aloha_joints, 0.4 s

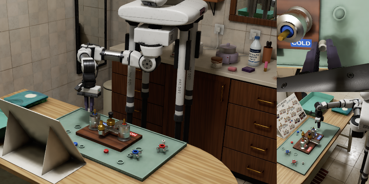R joints 87 93 -83 120 -85 94 32, 611 -191 113, 0 0 -100, 3 -100 0, 15. Torso joints 605. Base. Camera 2271 661 935, -88 -31 -36, -35 94 3
[1.526, 1.615, -1.455, 2.100, -1.476, 1.647, 0.552, 0.13, 0.605, 0.000, 0.000, 0.000]

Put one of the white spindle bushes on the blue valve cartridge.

[1.368, 1.688, -1.361, 2.019, -1.372, 1.706, 0.648, 0.06, 0.606, 0.000, 0.000, 0.000]
